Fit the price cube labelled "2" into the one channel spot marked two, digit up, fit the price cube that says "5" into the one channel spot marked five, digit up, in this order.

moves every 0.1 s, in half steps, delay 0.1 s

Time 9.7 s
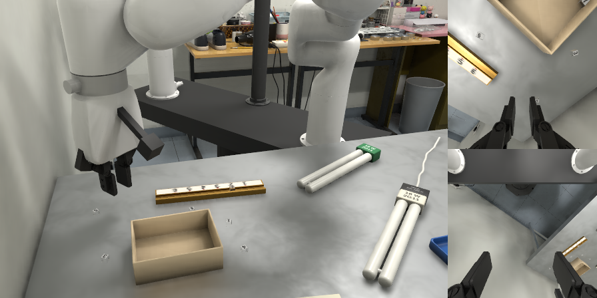C528 R469523478500600500578500438089e442477579 L454583375500600501439500421022e546506427

L466500490497514501500
L481500496
hold
hold
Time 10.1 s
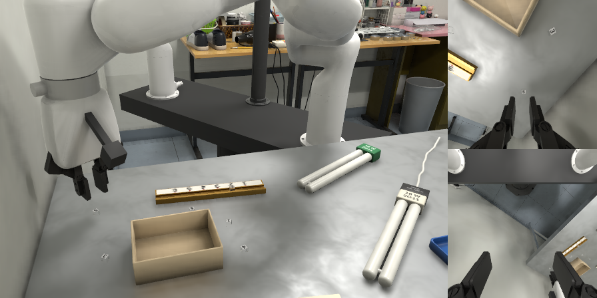C528 R469523478500600500578500438089e442477579 L446584373500600500430500428022e539513426

L499502502
hold
L500500500
hold
L500512500500502500500
L502532501
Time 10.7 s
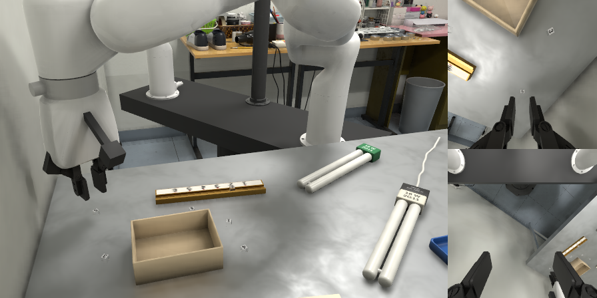C528 R469523478500600500578500438089e442477579 L446584373500600500431500428022e538513426

L503548499
L503546499500502500500
L501530498
L499516502
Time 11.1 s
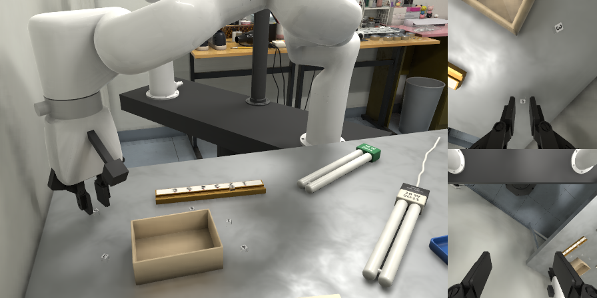C528 R469523478500600500578500438089e442477579 L446592373500600500430500429022e539514425

hold
hold
L500500500
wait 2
L500500500500500500478
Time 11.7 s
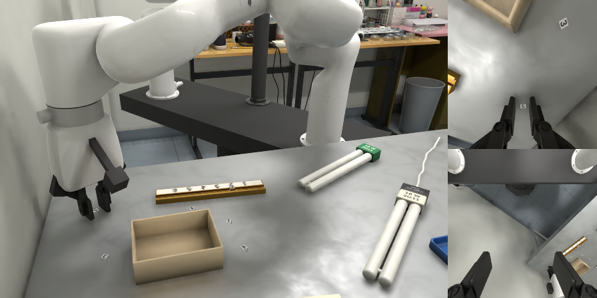C528 R469523478500600500578500438089e442477579 L446594373500600500429500429022e539515424

hold
hold
hold
hold
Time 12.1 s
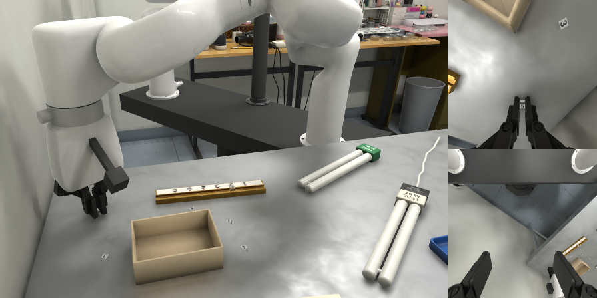C528 R469523478500600500578500438089e442477579 L446594373500600500429500429008e539515424

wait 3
L502482501500494500500e505498498
L506464501500488500500
L519454504500476500500
L537460512500466500500
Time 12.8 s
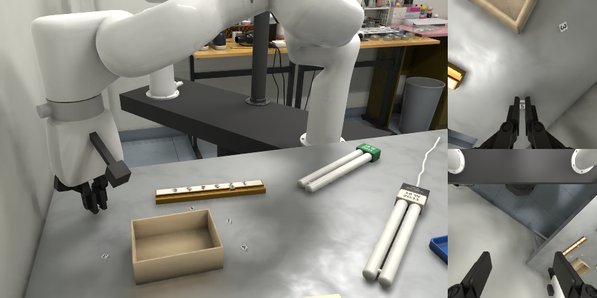C528 R469523478500600500578500438089e442477579 L447590373500600500432500427008e540514424

L552478518500462500500
L561490518502460501500
L563500522503460499500
L564500520503460499500
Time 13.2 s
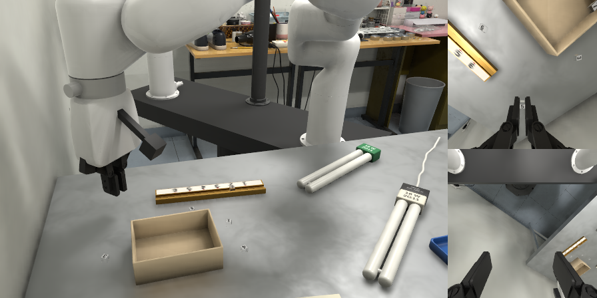C528 R469523478500600500578500438089e442477579 L457585376500600499454499411008e548504428

L564498520500460500500e545458530
L565500519500460500500
L564500520500460500500
L562500521502462501500
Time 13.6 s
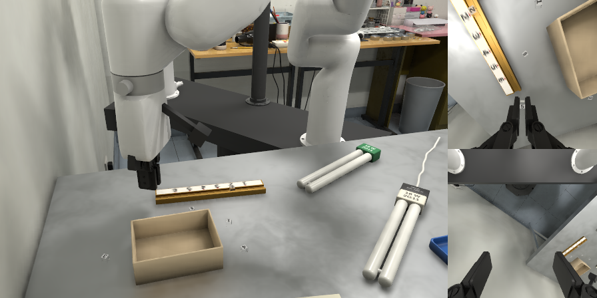C528 R469523478500600500578500438089e442477579 L470585380500600500482500402008e557494435

L562508521500460500500
L558514515500462500500
L537522512501472498500
L517524503500482500500
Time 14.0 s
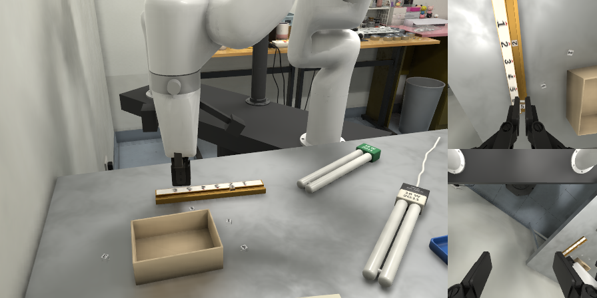C528 R469523478500600500578500438089e442477579 L483586385500600500511500401008e562487445

L503520502
L500508500
hold
hold
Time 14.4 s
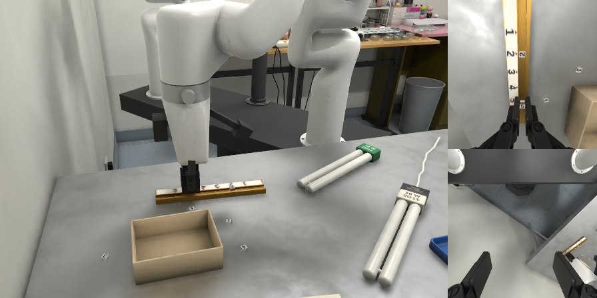C528 R469523478500600500578500438089e442477579 L485590385500600499519500402008e563487445

L500500500
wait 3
L500504500
L500506500
L499510502
L497508501
